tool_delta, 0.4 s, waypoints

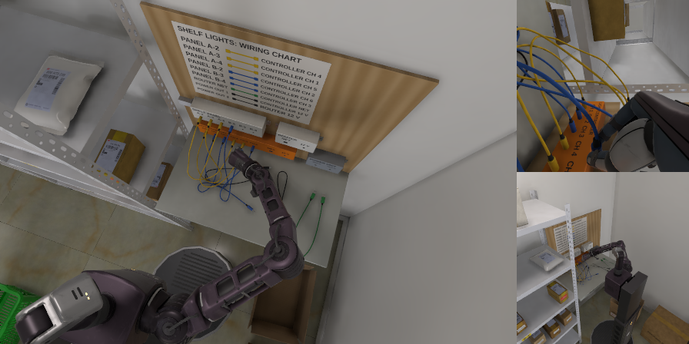R -62 944 393, 7 72 69, -95 -16 27, 2, tips 11 28 105, 13 48 107, 6 37 57, -8 35 50, -18 34 45. Base. Camera 1977, 1 94 33, 100 -1 0

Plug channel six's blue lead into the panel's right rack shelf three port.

R442521512500500507498t502508498i502490497m500500500r500500500l500500501
